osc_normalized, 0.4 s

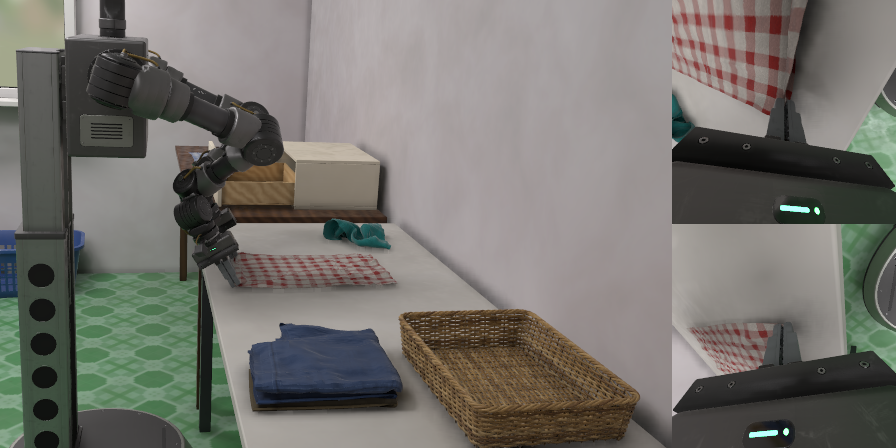R 352 -119 21, 51 -4 -86, -86 6 -51, 2. L 371 134 21, 52 -5 -86, -85 7 -52, 3. Base. Camera 161 -2016 666, 22 94 -24, 97 -22 6

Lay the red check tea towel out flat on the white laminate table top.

[0.001, -0.010, 0.013, 0.008, 0.083, -0.012, 0.69, 0.005, 0.003, 0.014, 0.021, 0.094, 0.012, 0.68, 0.000, 0.000, 0.000]
